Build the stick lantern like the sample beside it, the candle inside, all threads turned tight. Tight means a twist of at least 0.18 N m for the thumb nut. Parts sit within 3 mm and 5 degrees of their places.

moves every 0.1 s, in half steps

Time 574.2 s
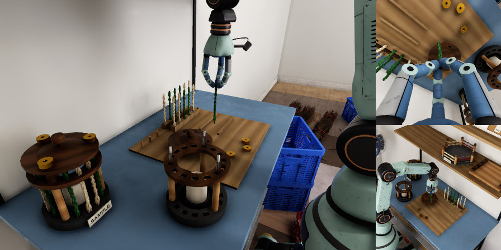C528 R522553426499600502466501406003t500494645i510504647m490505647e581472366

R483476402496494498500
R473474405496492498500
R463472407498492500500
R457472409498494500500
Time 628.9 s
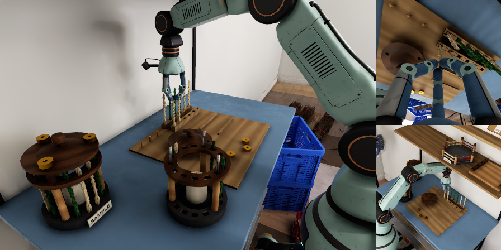C528 R484573449499600501548500588007t500492646i510506647m488506647e549495393

Rt500504500
Rt500501499i497499499m502499499
Rt500503498i493496497m507497497
Ri492496496m507496497
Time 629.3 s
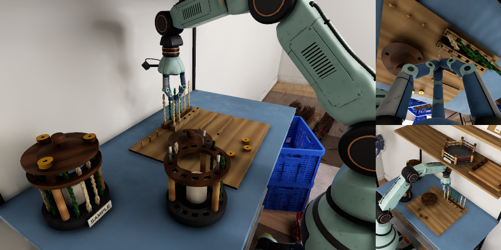C528 R484573449499600501548500588003t500494646i509505646m489506646e549495393

Rt500503498m507497497
hold
hold
R500484500
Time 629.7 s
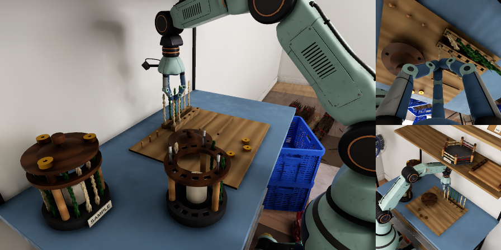C528 R484573449499600501548500588003t500494645i509504646m489505646e549495393

R500468500
R500464500
R502468498
R514478486500494500500
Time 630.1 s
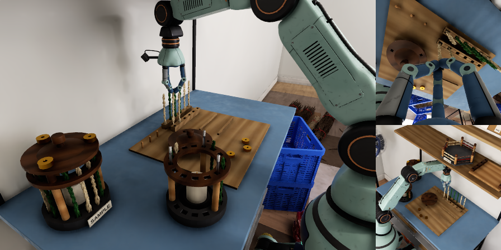C528 R484566448499600501548500588003t500494645i509504646m489505646e550494392

R529486471500490500500
R547486455500484500500
R560482440500478500500
R566480428500474500500
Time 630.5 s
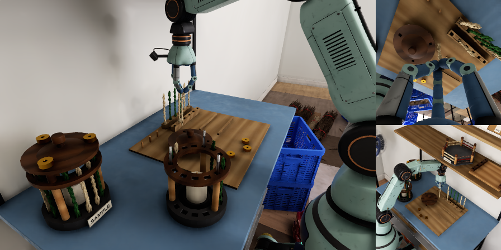C528 R495562437498600501535499594003t500494645i509504646m489505646e559484383

R564478422500472500500
R562476420500472498500
R558476418500472498500
R553474416500472498500
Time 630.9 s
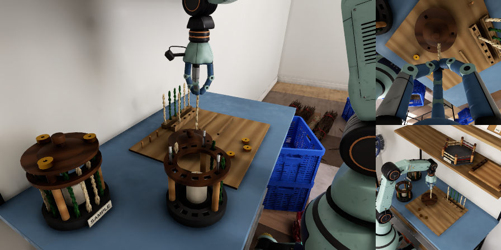C528 R508557419498600502514498599003t500494645i509504646m489505646e574474369

R551474412500472498500
R545474413498472498500
R541474411498472498500m507498497
R539472409500472500500
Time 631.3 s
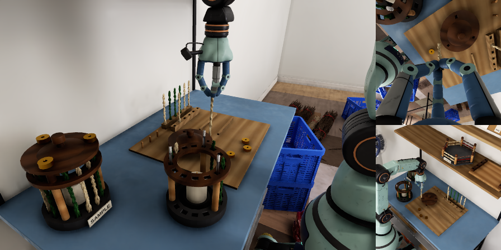C528 R518552400498600502492498600003t500494645i509504646m489505646e591470358

R537472407500472500500
R533468405498472498500
R525466405498472498500
R509462408500474498500
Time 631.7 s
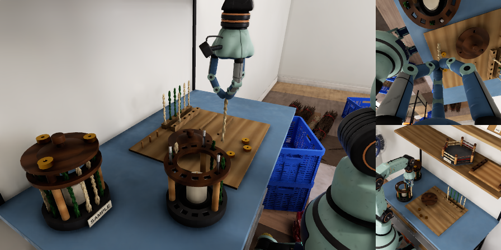C528 R524545379498600503471497596003t500494645i509504646m489505646e607469355

R493458410498478498500
R484462422498482498500
R480470439498486500500t500502499
R483488457498490500500
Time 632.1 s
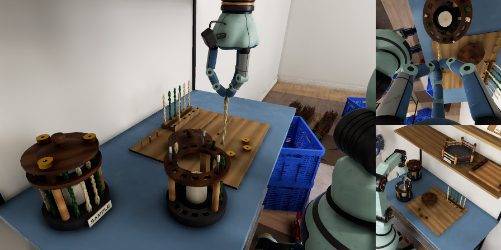C528 R521538364498600503459497591003t500494645i509504646m489505646e609470362

R489506472
R496510486498498500500
hold
hold
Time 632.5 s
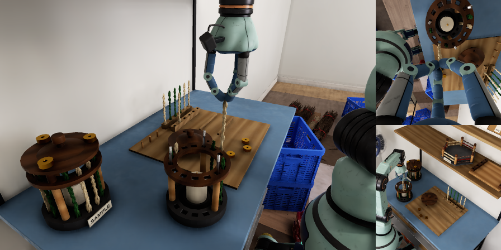C528 R520539361498600502458497591003t500494645i509504646m489505646e608470363

Ri493498497
R498500500
R496502502
R494504504
hold
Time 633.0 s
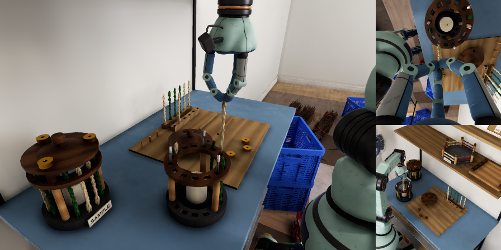C528 R520540362498600502458498591003t500494645i509504646m489505646e607470363

R500504502
R500506500
R500508500
R500510500
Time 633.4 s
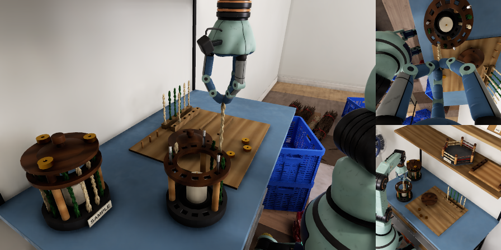C528 R519541362498600502458498591003t500494645i509504646m489505646e607470363

R500510500m507497496
R500506500
hold
Rm507498497
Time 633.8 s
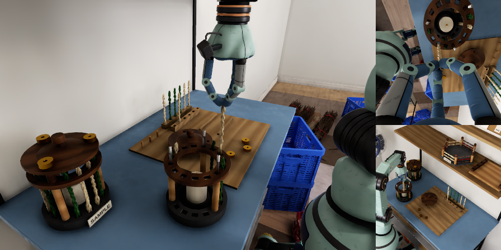C528 R519543362498600502458498591003t500494645i509504646m489505646e607470362

hold
R500502500i492498496
R500518498502500500500
R500534496
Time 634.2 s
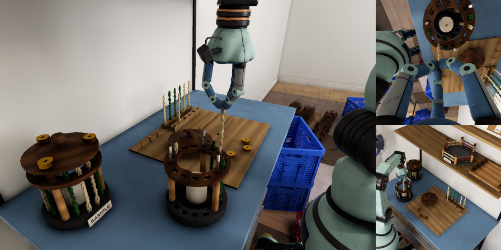C528 R519545362498600503458497591003t500494645i509504646m489505646e606470363

R500546496502500498500
R498554498
R498564500502500500500
R500572500
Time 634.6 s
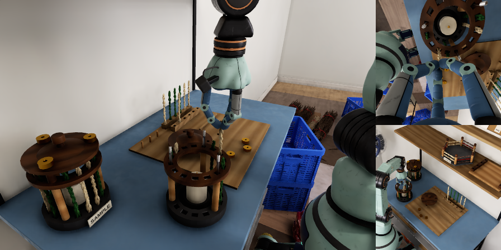C528 R519558361499600504458496591003t500494645i509504646m489505646e603469363

R502562500
R502550500
R500534500
R500522500
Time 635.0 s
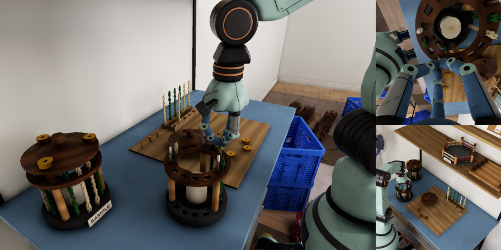C528 R519568361499600504458496591003t500494645i509504646m489505646e599469362

R500516500
R500514500
R500510500
hold
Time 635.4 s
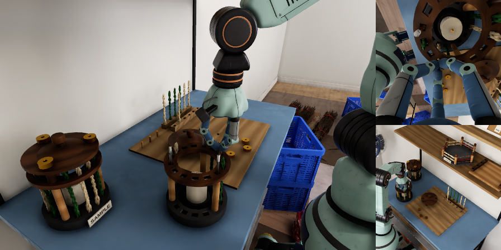C528 R519571361499600504458496591003t500494645i509504646m489505646e597469362

hold
hold
R500506500
R500512500i495499497m506498497
R500510500t500501500i498500499m502499499
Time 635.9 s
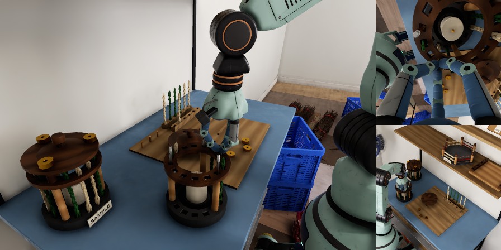C528 R519572361499600504458496591003t500494645i509504646m489505646e597469362

Rt500499500i501501500m499501500
Rt500497500i502501500m497502500
Rt500494500i504502500m496503500
Rt500491501i505504500m495504500
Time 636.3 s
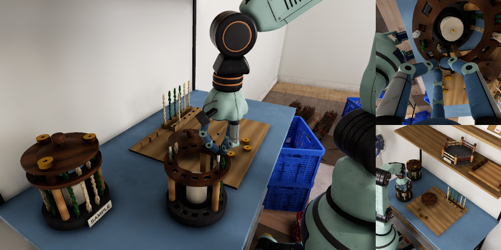C528 R519572361499600504458496591011t500489645i512506646m486507646e597469362

Ri504503500m498502500
Rt500495501
R500496500t500496500i502502500m499501500
R500480500
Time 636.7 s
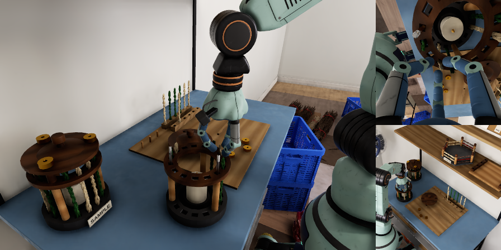C528 R519571361499600504458496591021t500482646i516509646m484509646e597469362

R500464500t500498500
R498460504
R496466512500502500500
R489474530500508500500
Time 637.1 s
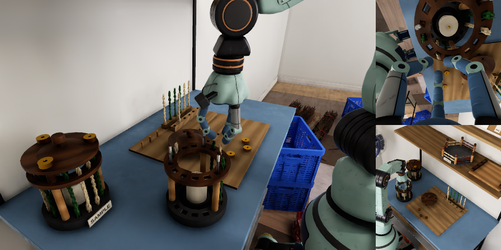C528 R519563363499600504459496591023t500481646i516510646m483510646e600469362

R484482553500514500500
R474486575500522500500
R469488589498526500500
R467496599500528500500
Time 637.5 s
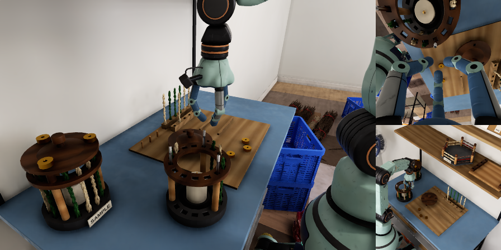C528 R513560380499600502475498597023t500481646i516510646m483510646e595469360

R467504601500528500500
R467508601500528502500
R467508601502528502500
R467508601502528500500
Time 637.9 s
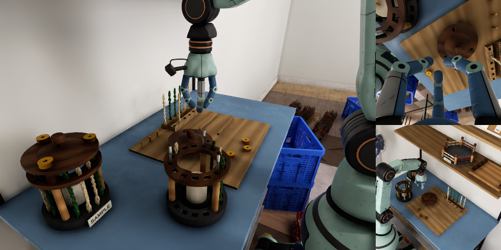C528 R506562403499600502496498600023t500481646i516510646m483510646e582471363

R467510599500528500500
R465510601500528502500
R467508599502528502500
R467508599502528500500
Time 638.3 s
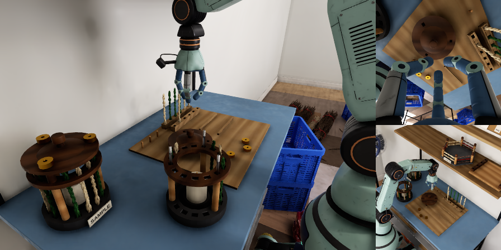C528 R499563425499600501518499598023t500481646i516510646m483510646e569477373

R465510601500528500500
R465510601500528500500
R467510601502528500500
R471508591502526502500
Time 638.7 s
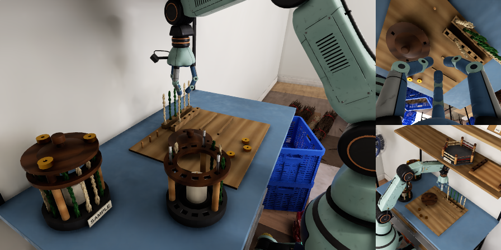C528 R492565447500600501538499592023t500481646i516510646m483510646e557487387

R474508579500522502500
R482508557500516500500
R487508534502510500500
R494504514
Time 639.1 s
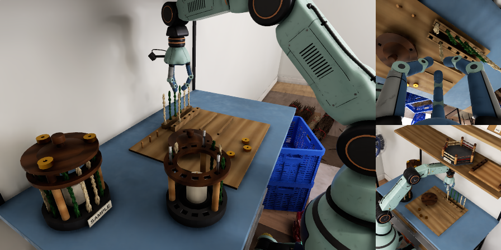C528 R489567458500600501548500588023t500481646i516510646m483510646e551496396

hold
hold
hold
R498514498
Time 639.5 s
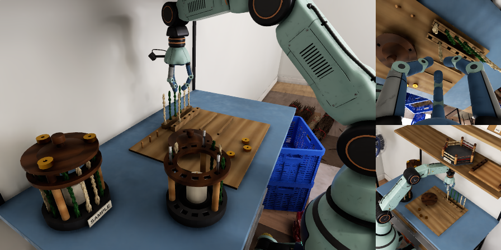C528 R489567458500600501548499588023t500481646i516510646m483510646e551496396

R498526498
R498530500
R500526500
R500514500
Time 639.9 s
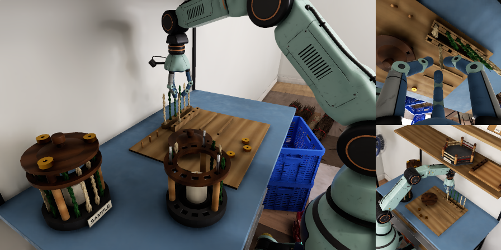C528 R489573458500600501548499588023t500481646i516510646m483510646e550497397

R500504500
R500500500
Rt500504500i497498500m503498500
hold
Rt500505500i497498500m503498500
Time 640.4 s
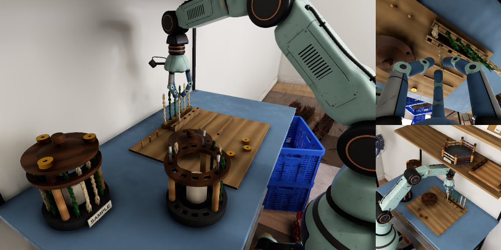C528 R489573458500600501548499588018t500484646i515509646m485508646e550497397

Rt500504500i497498500m503498500
Rt500504500i497498500m503498500
Rt500504500i496498500m504498500
Rt500504500i496498500m504498500
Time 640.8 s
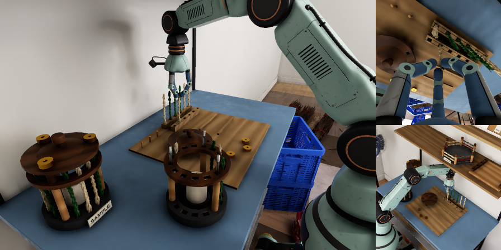C528 R489573458500600501548499588009t500489646i511507646m488506646e550497397

Rt500504500i496498500m504498500
Rt500505500i501500500m499501500
Rt500503500i499499499m501500499
Rt500502498i494497497m506498497
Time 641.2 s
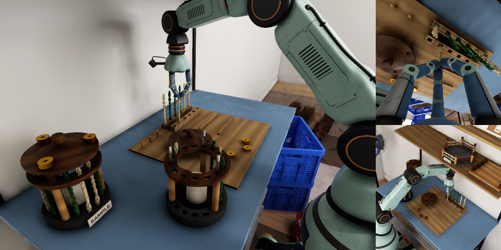C528 R489573458500600501548499588005t500494647i511506647m488506647e550497397

Rt500503497i491495496m509496496
Ri492496496
Rm507497497
Ri493498497
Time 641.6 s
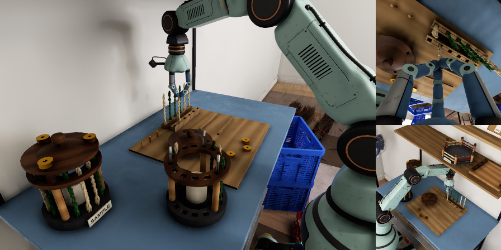C528 R489573458500600501548499588003t500494645i510504646m490505646e550497397

R500498500
R500486500
R500472500
R500458500
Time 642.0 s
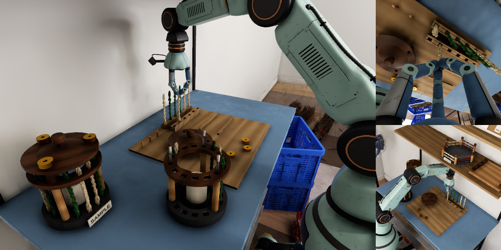C528 R489570458500600501548499588003t500494645i510504646m490505646e550496397

R500452500
R500456500t500502499m507497497
R502468496
R512484484500498500500
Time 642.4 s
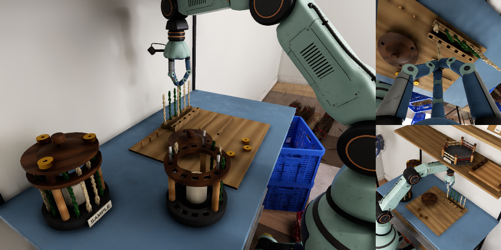C528 R489561457500600501548499588003t500494645i510504646m490504646e551495396

R525498469500496500500
R540502449500492500500
R552502432500488500500
R558498420500486500500
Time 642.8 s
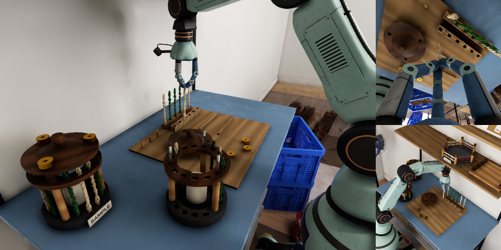C528 R497561447499600502542499591003t500494645i510504646m490504646e559485387

R557496414500488500500
R553492414500488498500
R551488412500486498500i493497496
R547484411498486498500
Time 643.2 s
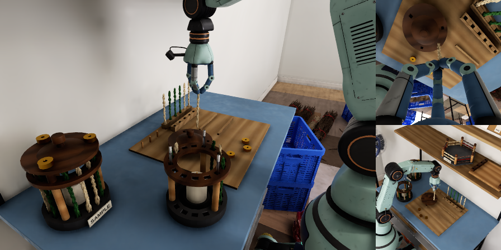C528 R509560428499600503533498594003t500494645i510504646m490504646e573475372

R543480409498486498500
R539476409498486500500
R535472409498486500500m507497496
R531468409500486498500
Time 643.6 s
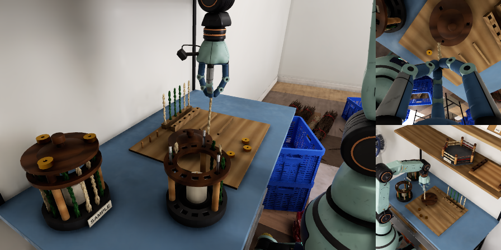C528 R517555407499600502523498597003t500494645i510504646m490504646e588470360

R531466409500488498500
R529466407498488498500
R529464407498486498500
R529464407498486500500
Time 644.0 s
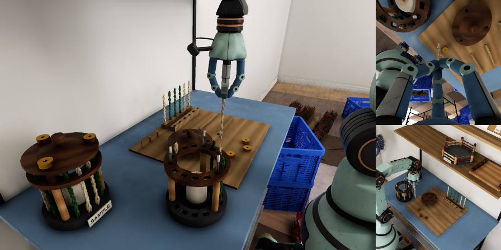C528 R524548387499600503513497599003t500494646i510503646m490504646e604469355

R529464407498486500500
R527466409498488498500
R523468415498488498500
R512472424498490500500
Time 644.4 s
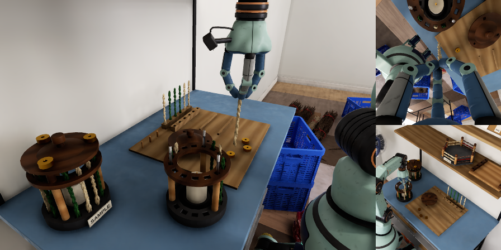C528 R530541368499600503503497600003t500494646i510503646m490504646e617471360

R498478434498492500500
R470490451498496498500
R451502465498498498500
R453508479
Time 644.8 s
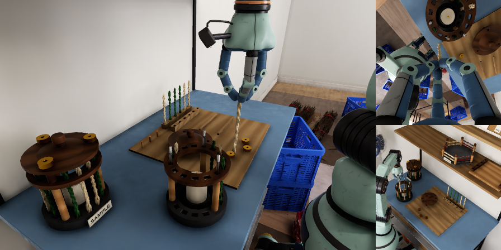C528 R525538356499600503499497600003t500494646i510503646m490504646e611470365

R470508489
R486504496
hold
R500500500
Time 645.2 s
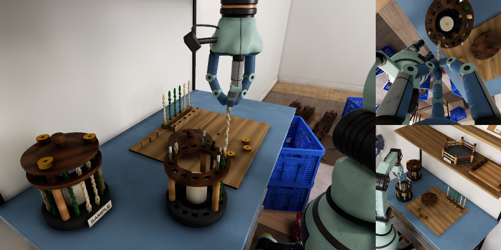C528 R521539355499600502499498600003t500494646i510503646m490504646e607470365

hold
hold
R498502502
R498504504
R498504504
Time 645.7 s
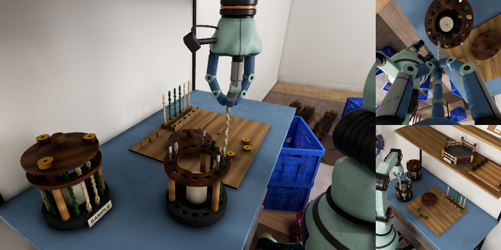C528 R520540355499600502499498600003t500494646i510503646m490504646e607470365

R500504502
R500506500
R500508500
R500510500
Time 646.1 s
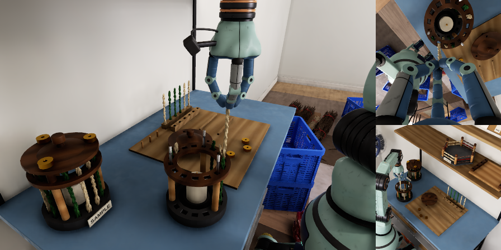C528 R520541356499600502499498600003t500494646i510503646m490504646e606470365

R500510500
R500506500
hold
Rt500502499m507496496
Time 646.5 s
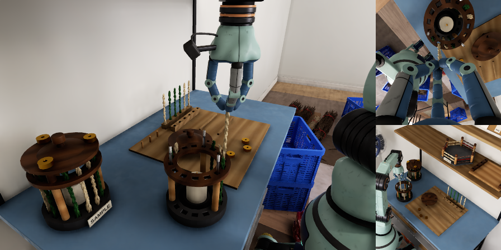C528 R520543356499600502499498600003t500494646i510503646m490504646e606470365

hold
R500502500
R500516498502500500500
R498532498
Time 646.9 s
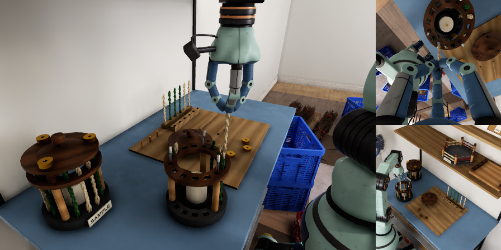C528 R521544355499600502499497600003t500493646i510503646m490503646e606470365

R498544498502498500500
R498550498
R500560498
R500566498
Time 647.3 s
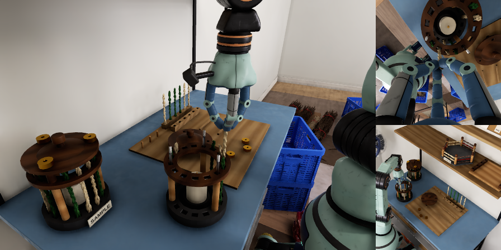C528 R520555355499600503498497600003t500493646i510503646m490503646e603470364

R500562500i494497497
R502552500
R502536500500500500500
R500522500
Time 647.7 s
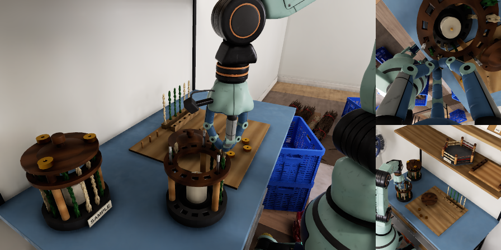C528 R520567355500600503498497600003t500493646i510503646m490503646e599469364

R500518500
R500516500
hold
hold
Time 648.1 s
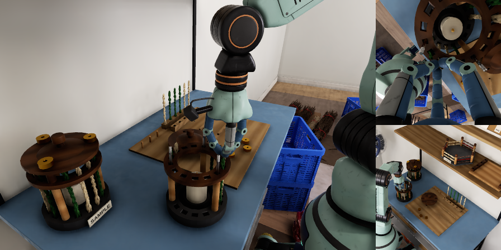C528 R520570355500600503498497600003t500493646i510503646m490503646e598469363

hold
R500500502500492500500
R500502502500482500500
R500502504500472500500
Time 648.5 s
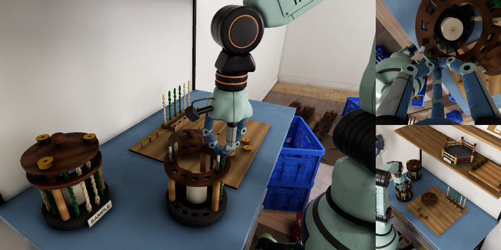C528 R520570355499600503491497600003t500493646i510503646m490503646e598469363

R500502504500464500500
R500502504500462500500
R500502504500462500500
R500502504500466500500i494497497m507499497
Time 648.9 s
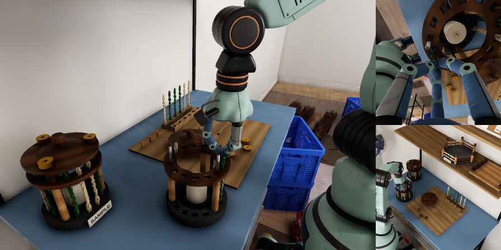C528 R520570356499600503464496593003t500493646i509503646m489502646e598469363

R500504504500470500500
R498510504500478498500
R498512504500488498500t500502499i497497498m506500498
R502510506500496500500t500501499i499499499m502501499
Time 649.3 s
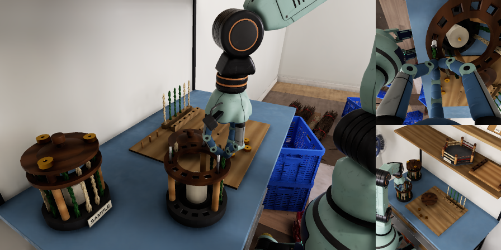C528 R520571356499600503449497586004t500492646i509503646m488500645e598469363

R506506506t500499500i501501500m499502500
R510504506t500498499i502502500m497503500
R510502506i501502500
R508500502t500500499m499501500
